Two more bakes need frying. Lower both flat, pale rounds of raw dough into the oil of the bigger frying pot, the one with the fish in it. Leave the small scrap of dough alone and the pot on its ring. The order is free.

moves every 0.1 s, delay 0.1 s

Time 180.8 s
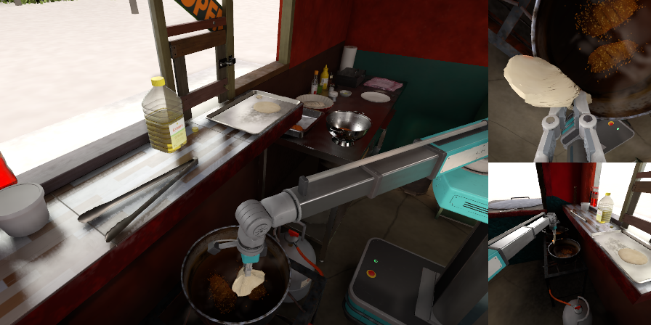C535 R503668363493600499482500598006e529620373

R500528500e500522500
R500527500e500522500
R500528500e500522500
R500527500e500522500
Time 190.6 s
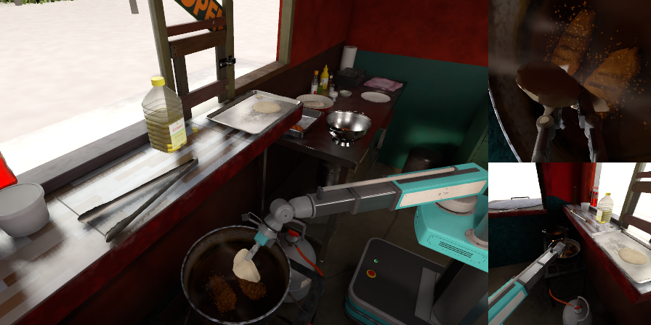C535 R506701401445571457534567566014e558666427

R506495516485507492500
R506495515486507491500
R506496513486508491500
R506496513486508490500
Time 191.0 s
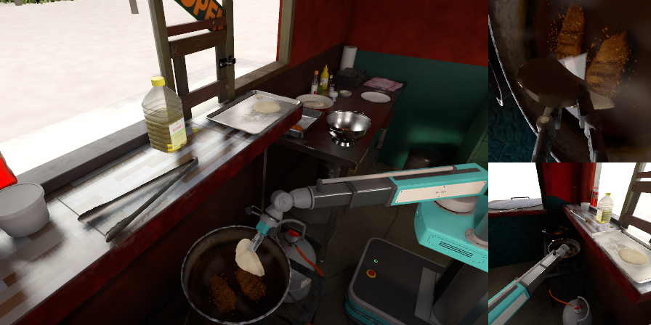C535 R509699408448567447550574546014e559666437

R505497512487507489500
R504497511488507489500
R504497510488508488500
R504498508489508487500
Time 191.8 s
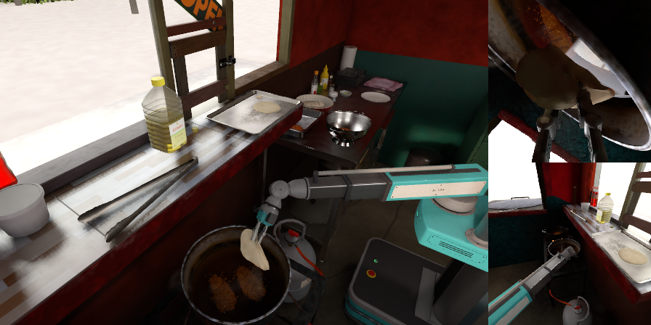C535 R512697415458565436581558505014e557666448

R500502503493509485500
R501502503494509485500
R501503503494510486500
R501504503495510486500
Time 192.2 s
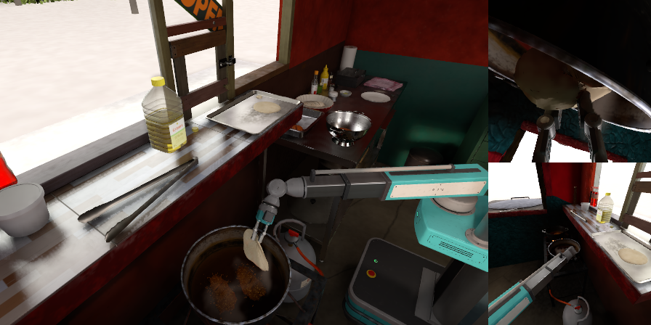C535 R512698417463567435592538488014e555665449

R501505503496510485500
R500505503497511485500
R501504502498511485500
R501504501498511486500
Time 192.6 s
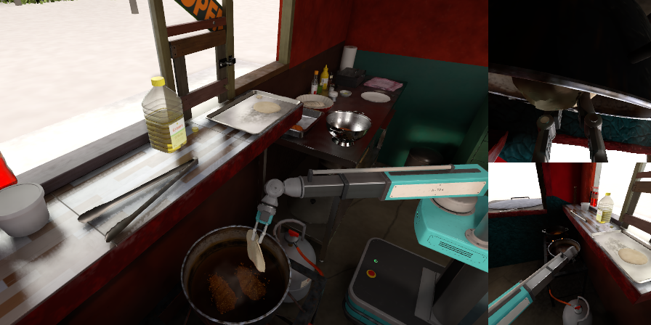C535 R512700418469572437594516471014e553666449

R500504501498509488500
R500504500499507491500
R500503500500505494500
R501501500500503496500
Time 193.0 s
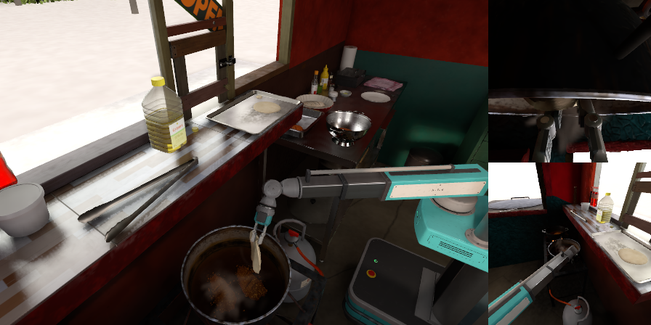C535 R512702418472575440592502460013e551666448

hold
hold
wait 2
R501499500500503501500
R502498499500507503500
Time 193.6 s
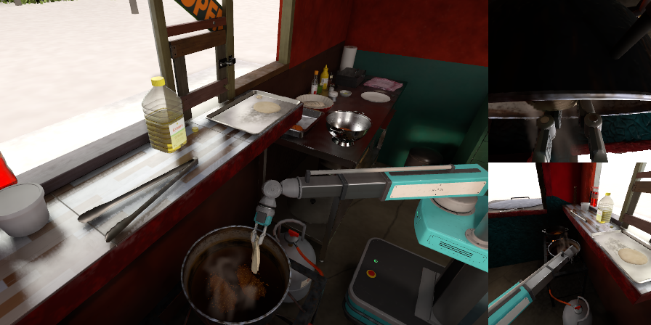C535 R512702418471575440591501458013e552666448

R503498499501510505500
R503498501502513506540
R503498503503515506540
R502498504504515506540
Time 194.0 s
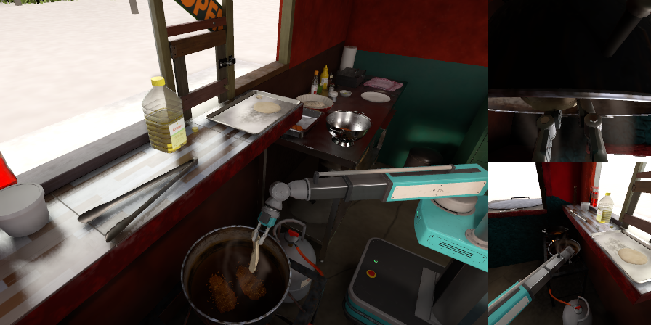C535 R514702418455574449581509442016e561666445

R501498505505516506540
R502498505506516506540
R503498505506516506539
R504498507506516505500
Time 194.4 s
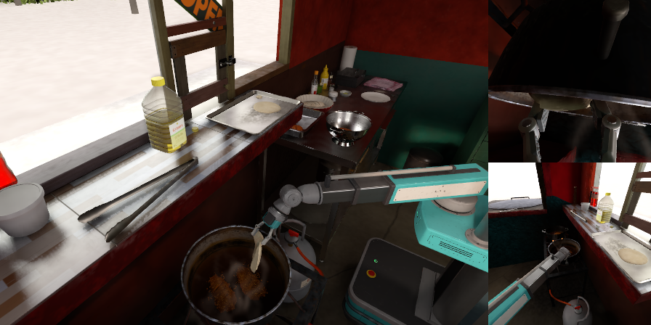C535 R514701420439572468564521426048e569666439

R504498507507516504500
R505498506508515504500
R505498505506513503500
R506498504504511502500
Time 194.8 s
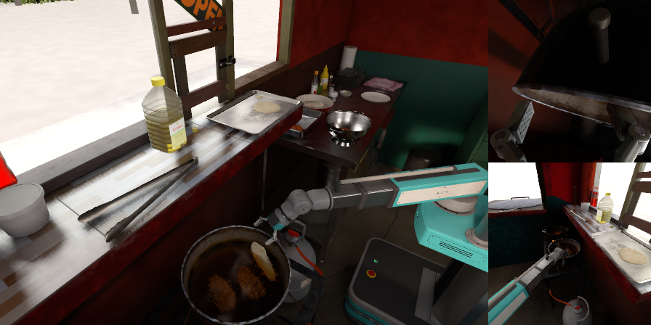C535 R516700423430571489545532416069e575666433

R506499502503508501500
R505499500501505500500
R504500500500503500500
R502500501500502500500
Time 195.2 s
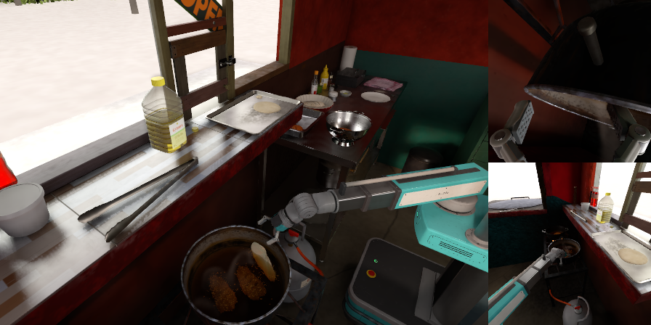C535 R519700424429570497537534413069e578666430

R501500500
hold
hold
hold
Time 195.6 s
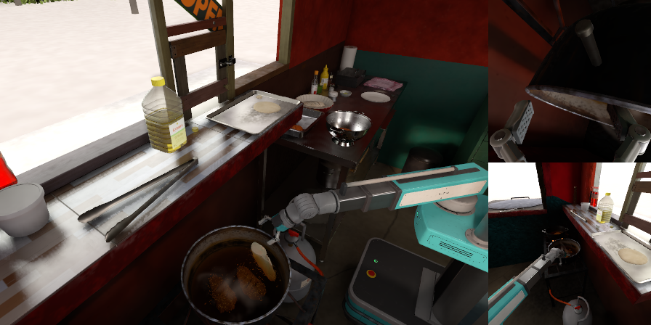C535 R519700424429570498536534413069e578666430

R500499500
R500496500e500497500
R500493500e500493500
R500489500e500489500
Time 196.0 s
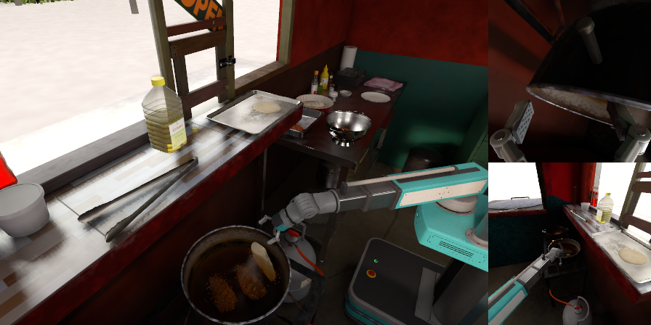C535 R519698424429570498536534413069e578664430

R500486500e500486500
R500482500e500483500
R500479500e501480500
R500476500e501478500
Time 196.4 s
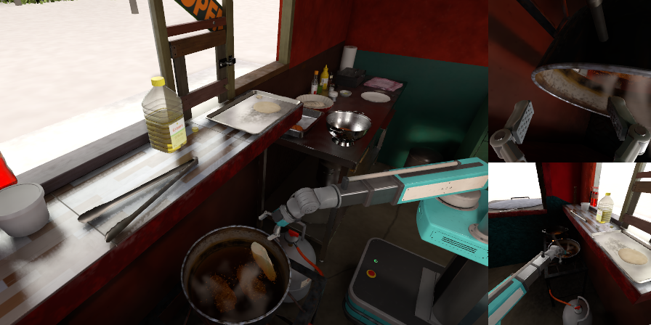C535 R519691424429570498536534413069e578657430

R501473500e502478500
R501472500e503478500
R500473500e502478500
R499474500e500478500
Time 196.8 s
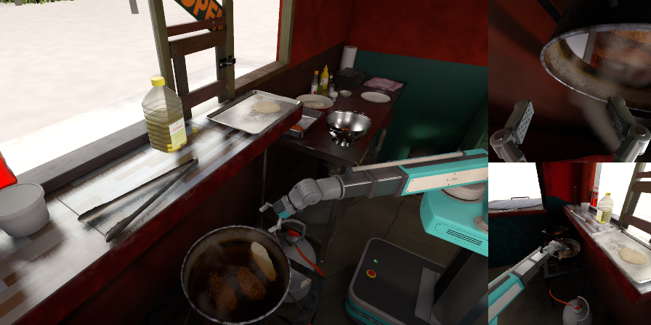C535 R519681424428569498535535413069e579647430

R500473501e501478500
R500474501e501478500
R500475500e500478500
R500473500e501478499
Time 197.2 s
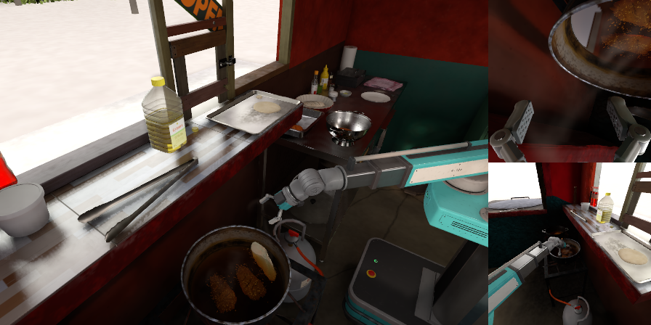C535 R519670424428569498535535413069e579637430

R500473500e501478500
R500474500e500478499
R500475500e500478499
R500474500e501479500
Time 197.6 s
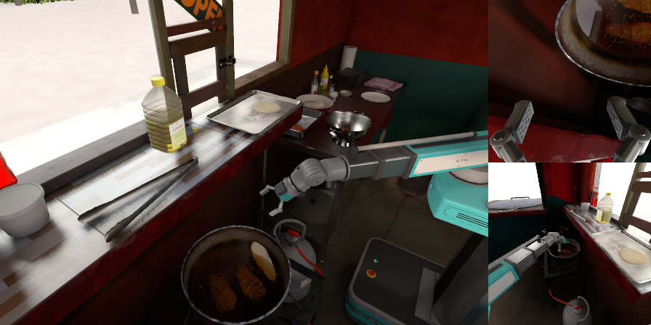C535 R519660424428569498535535413069e579627430

R500474500e501478500
R500473500e501478500
R500473500e501478500
R500473500e501478500
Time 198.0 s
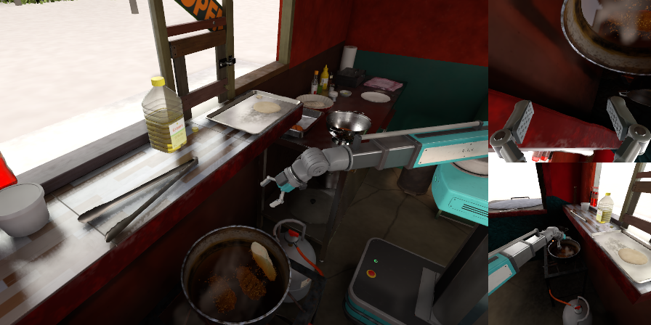C535 R519650424427569498535535413069e579617430

R500475500e500478500
R500475500e500478500
R500473500e501478500
R500473500e501478500
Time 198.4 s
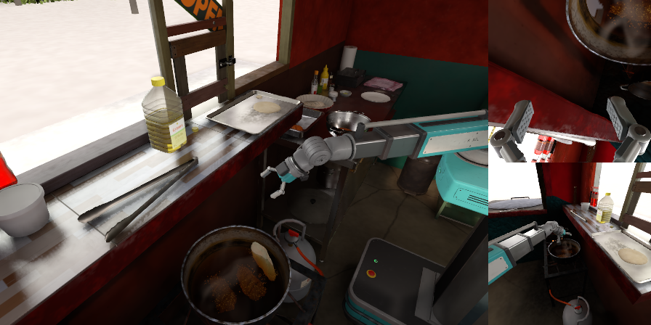C535 R519640424428569498535535413069e579607430

R500474500e501478500
R500474500e501478500
R500473500e501478500
R500473500e501478500
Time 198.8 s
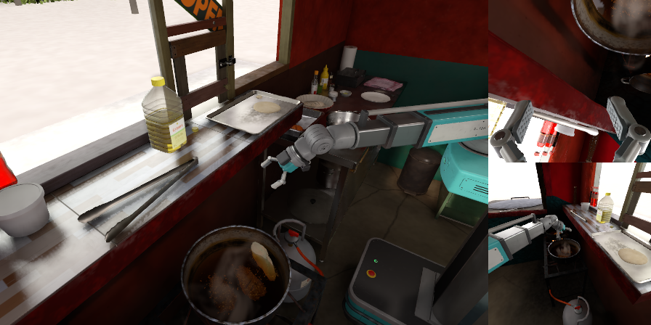C535 R519630424427569498535535413069e579597430

R500475500e500478500
R500475500e500478500
R500474500e501478500
R501474500e501478500
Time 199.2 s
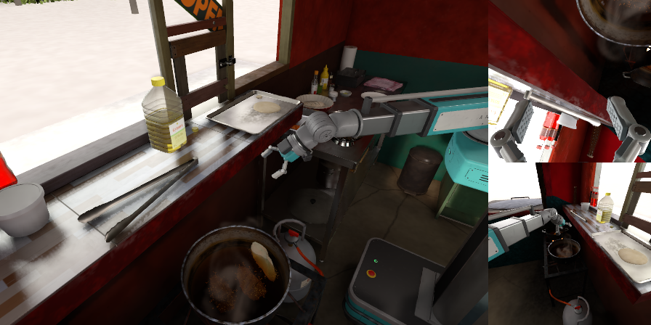C535 R519620424428569498535535413069e579587430

R500475500e500478500
R500477500e499478500
R500481500e498479500
R500485500e499484500
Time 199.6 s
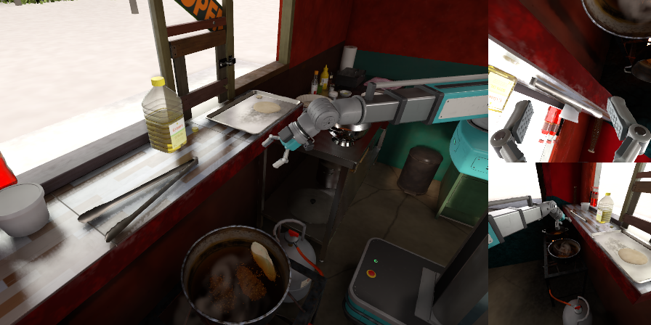C535 R519611424429570498536534413069e578577430

R500490500e500490500
R500494500e500495500
hold
hold
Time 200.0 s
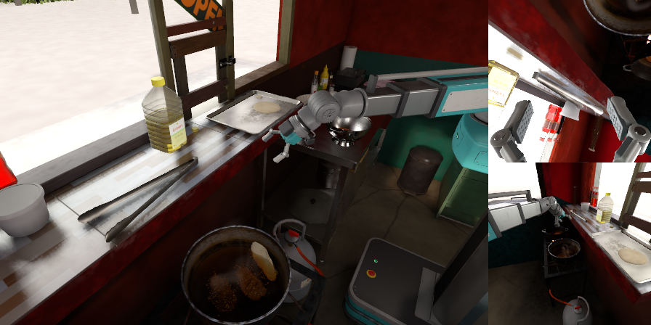C535 R519608424429570498536534413069e578574430

hold
R500500504498503500500
R501500509495506500500
R501500516490510500500
R501500523485515499500
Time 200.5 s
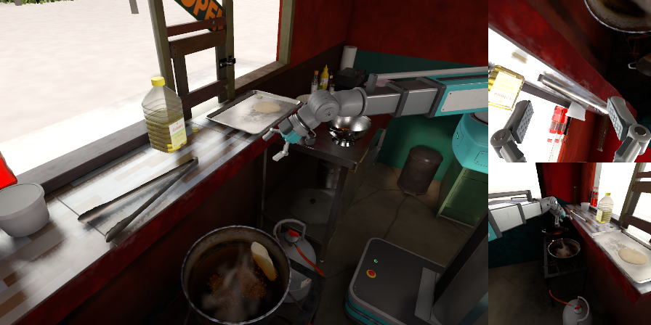C535 R519608427429570499528527408069e579574433

R501500529482519499500
R501500532480522499500
R502500533479523500500
R502500534479523500500
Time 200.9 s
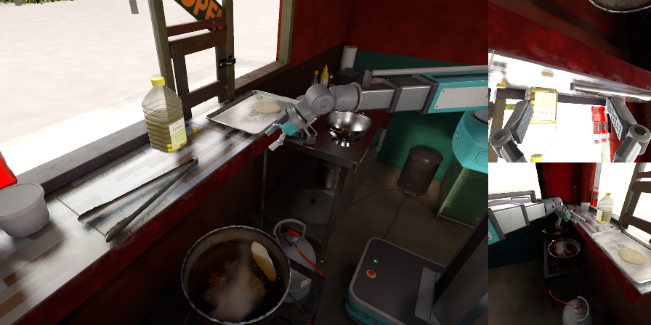C535 R520609441429571500498498400069e579574443

R502500534478523500500
R501500534478523500500
R501500534479522500500
R502500533480522500500
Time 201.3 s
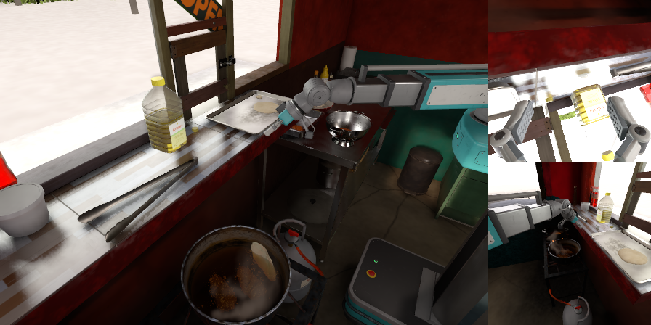C535 R520609456430571501465466413069e580574456

R502500533479523501500
R501499533479523501500
R501499534479523501500
R502499534479523501500
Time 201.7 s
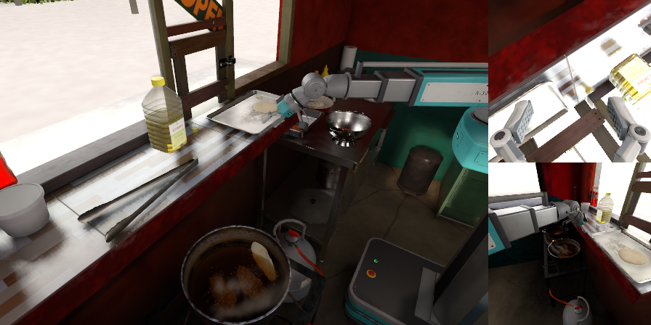C535 R521608471429571502440442445069e581574468

R502500533479523501500
R501499533479523502500
R501499534479523502500
R502499534479523502500
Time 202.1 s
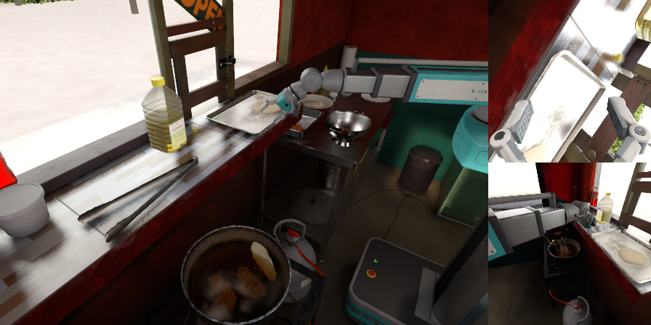C535 R522608485429570504430429489069e581574479

R502499534479523502500
R501499533479522502500
R501499533479522503500
R502499534479523503500
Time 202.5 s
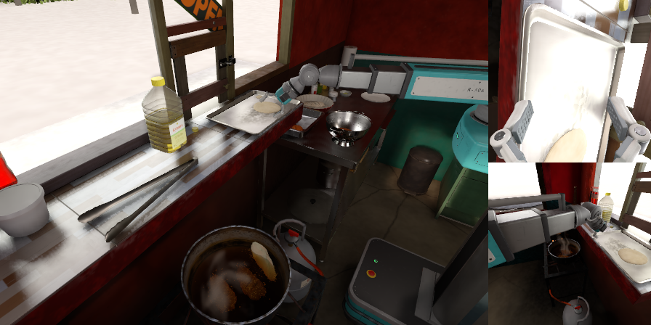C535 R522608500428569506437431536069e582574491

R502499534479522503500
R501499534479522503500
R501499533479522503500
R502498533478522504500
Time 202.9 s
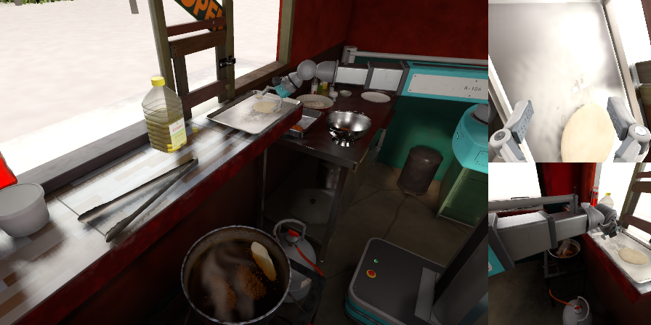C535 R523607515428569508458448574069e582574503

R502498534478522504500
R501498534479522504500
R501498534479522504500
R502498533479521504500
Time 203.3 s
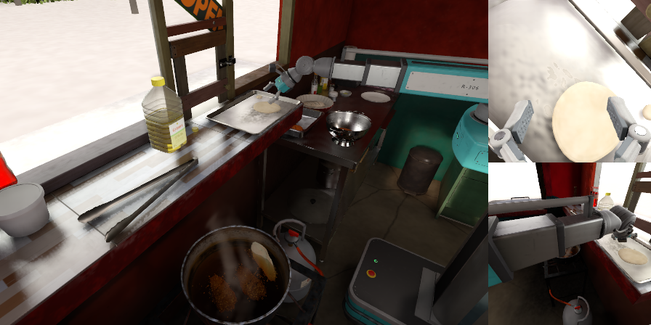C535 R523607530426567510490475596069e582574515

R502498528482518504500
R501498522486514503500
R500499515490510502500
R500499509494506501500
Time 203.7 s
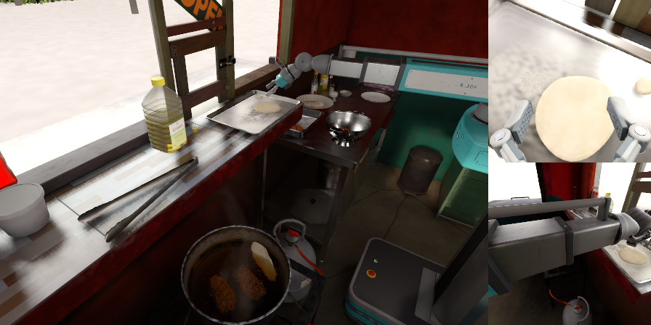C535 R524606540425566511512498599069e583574524

hold
hold
R500500500
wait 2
R501505500e501506500
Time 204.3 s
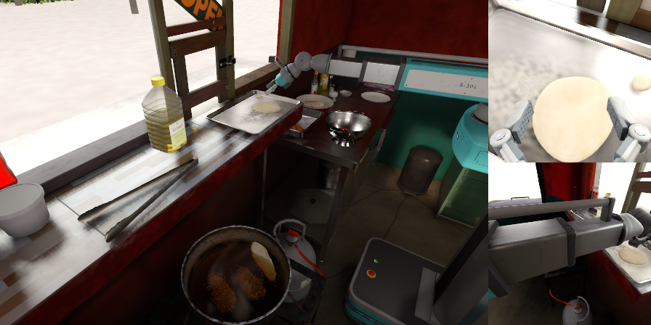C535 R524606541425566511514500599069e583574524

R501513500e501514500
R500521500e500519500
R499524500e499522500
R500523500e499522500
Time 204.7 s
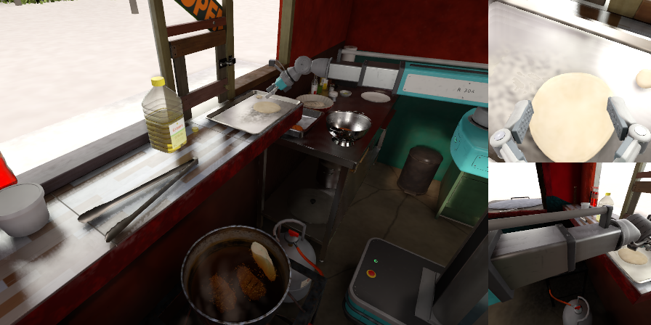C535 R524613541426566511514500599069e583582524

R500518500e501519499
R500509500e501511500
R500502500e501503500
hold
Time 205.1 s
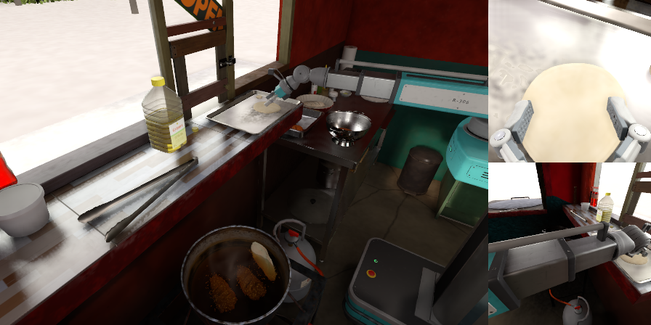C535 R524619541425566511514500599069e583587524

hold
R501502500500500498500
R501505500499500496500
R501509500499500493500
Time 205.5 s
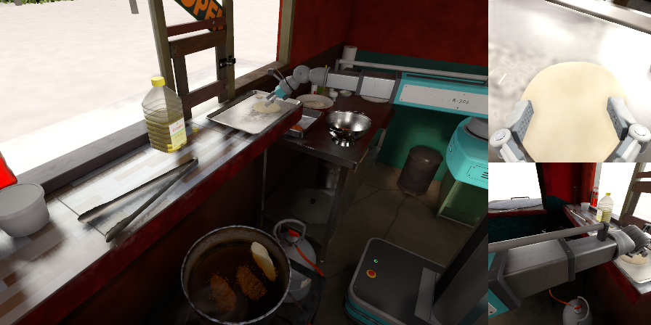C535 R524620541427568510514500599069e582587525

R501511500499500491500
R501511500498500491500
R501510500498501492500
R500507500499500494500
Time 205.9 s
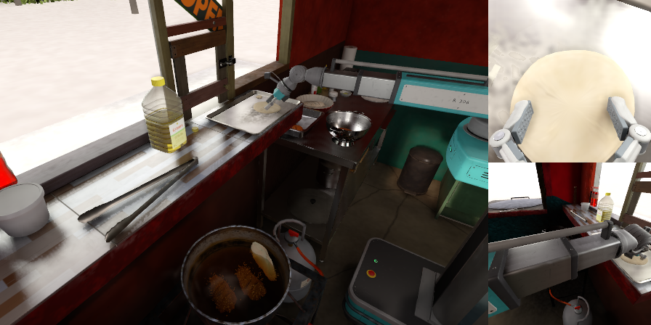C535 R525624541436577509515500599070e578587525

R499505499500500495500
R499504500
hold
hold
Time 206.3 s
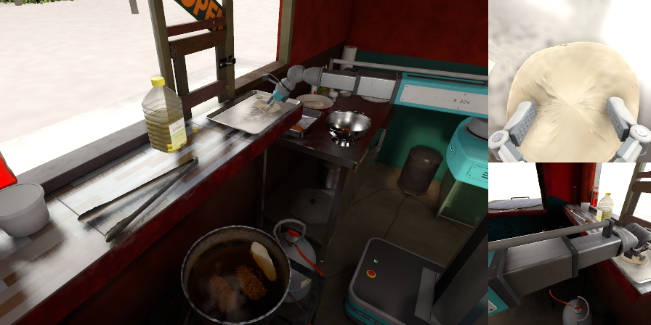C535 R525625541440579510515499599070e577587525

hold
R498500500499499501490
R499499500499499501490
R499499500499500502490
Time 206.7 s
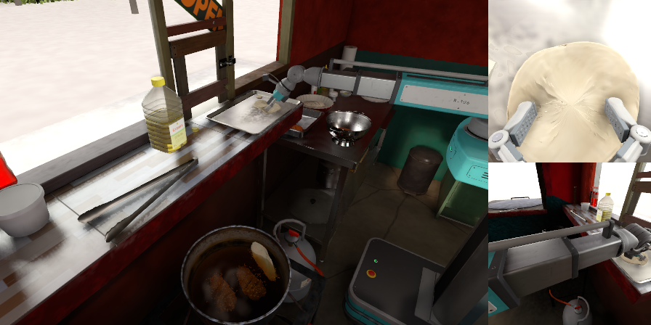C535 R525625541439579509514500599068e577587526

R500498500
R500499500500500501490
R500499500500499501490
R500500500500499502490
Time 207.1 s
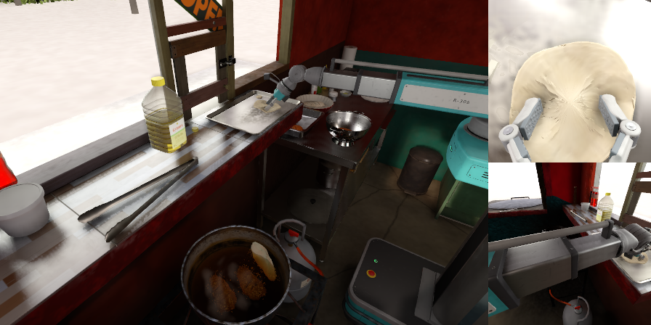C535 R526624541437577509514500599057e578587525

R500500500499500502490
R499500499499500501490
R499500499500500500490
R499500499500500500490
